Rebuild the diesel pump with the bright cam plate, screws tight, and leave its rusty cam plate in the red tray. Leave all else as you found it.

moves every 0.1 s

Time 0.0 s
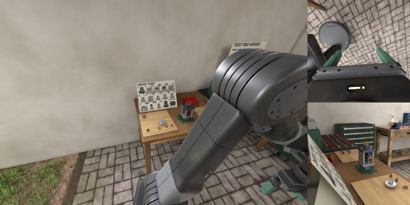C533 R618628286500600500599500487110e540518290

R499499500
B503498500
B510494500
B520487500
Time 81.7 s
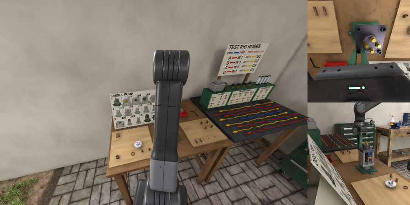C534 R536641398500600500405500467012e512526328

R500499498500496500500
R500499498500477500500
R500499498500456500500
R500499498500447500500
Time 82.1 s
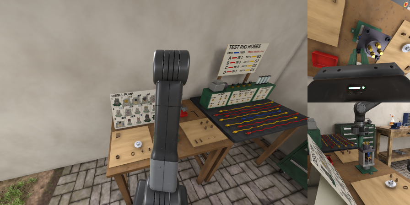C534 R536641397500600500423500437012e513526328

R500499498500446500500
R500499498500446500500
R500499499500446500500
R500499499500446500500
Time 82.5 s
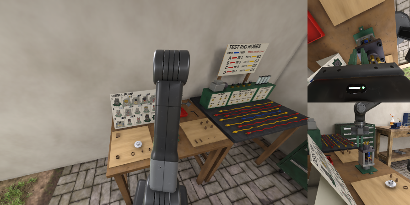C534 R536641397500600500505500400012e513526328

R500499499500446500500
R500499499500446500500
R500499499500447500500
R500499499500447500500
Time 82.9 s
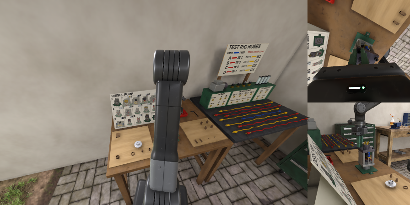C533 R537635400500600500576500435012e513520331

R500499499500446499500
R500499499500446499500
R500499499500446500500
R500499499500446500500
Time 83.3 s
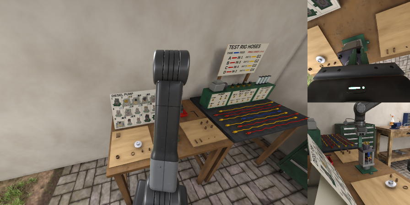C533 R537635400500600500600500503012e513520331

R500499499500446500500
R500499499500446500500
R500499499500447500500
R499499499500447500500
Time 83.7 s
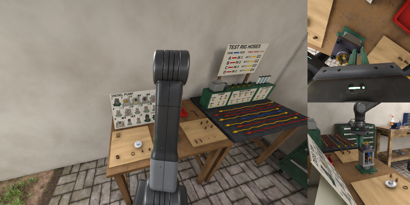C533 R538635400500600500558500582012e513520331

R499499499500446500500
R499499499500446500500
R499499499500446500500
R499499499500446500500
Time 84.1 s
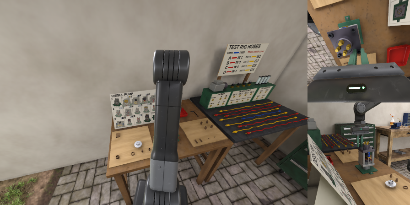C534 R536641398500600500477500597012e512526328

R499499499500446500500
R499499499500446500500
R499499499500450500514
R500499498500470500508
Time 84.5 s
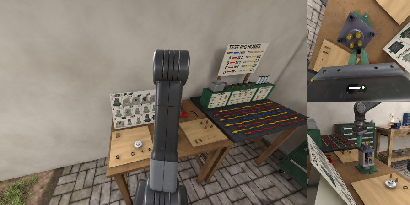C534 R536641398500600500420500559012e512526328

R500499498500490500500
hold
hold
hold
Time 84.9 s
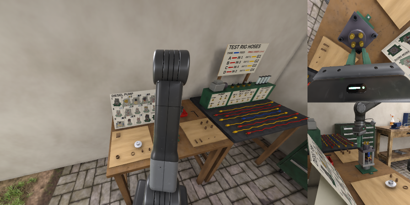C534 R536641397500600500415500552020e513526328

R499500499500504500500
R499500499500523500500
R500499499500543500500
R500499499500552500500
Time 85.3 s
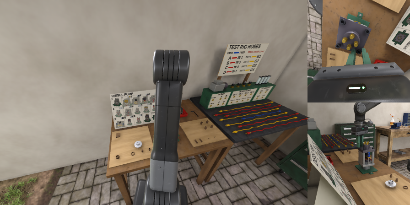C533 R537635400500600500438500578020e513520331

R500499499500554500500
R500500499500554500500
R500500499500554500500
R500499499500554500500
